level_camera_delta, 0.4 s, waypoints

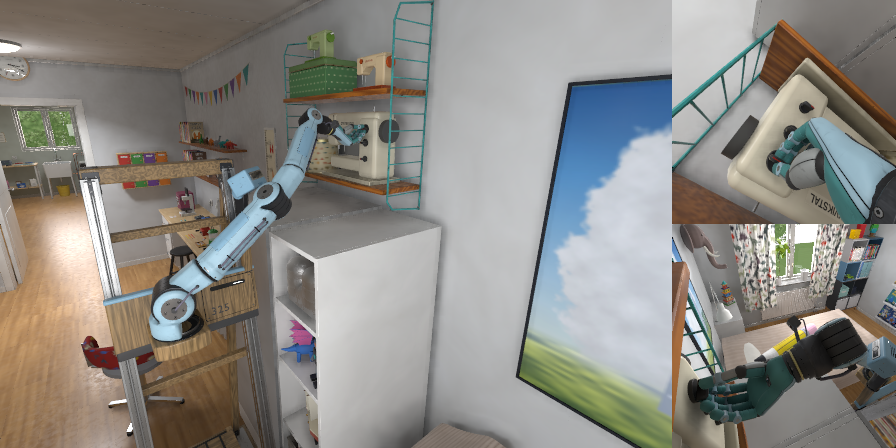R 107 37 1472, 79 -34 50, 28 94 19, 4, tips 15 37 124, 20 56 125, 5 57 125, -12 52 122, -27 53 110. Camera 1867, 0 29 96, 100 0 0

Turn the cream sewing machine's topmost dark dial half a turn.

R500499501505500502496t506541476i499479490m501487494r500500500l500500500
